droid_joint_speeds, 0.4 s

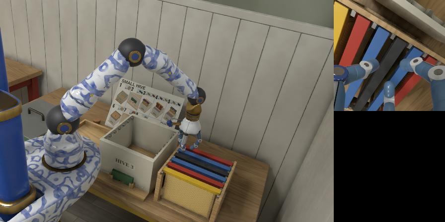R joints 36 36 -3 93 3 51 -48, 457 -312 960, 1 0 -100, 99 13 1, 37, tips 0 -26 147, 23 13 147, -23 13 147. Torso joints 573. Base. Camera -526 -713 1714, 77 41 -49, 53 -83 14

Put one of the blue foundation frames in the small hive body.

[0.00, 0.00, 0.00, 0.00, 0.00, 0.00, 0.00, 0.74, 0.000, 0.000, 0.000, 0.000, 0.000, 0.000, 0.000, 0.000, 0.000, 0.000, -0.024, -0.154, -0.003]
